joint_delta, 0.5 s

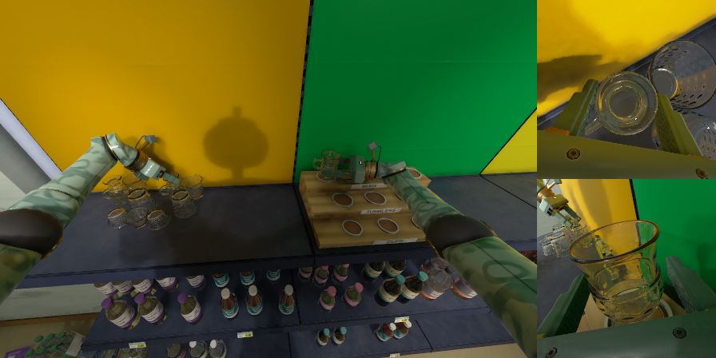R joints 60 28 -30 30 -82 89 -119, 644 -258 142, 43 90 -11, 90 -43 0, 79. L joints 71 30 -46 37 -127 83 -70, 672 330 95, 43 -38 -82, -66 -75 0, 57. Torso joints 647. Base. Camera 100 -5 500, 80 -5 -60, -6 -100 0

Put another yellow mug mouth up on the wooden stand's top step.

R381639545749539480663500 L548555505570477602488490 B500500500
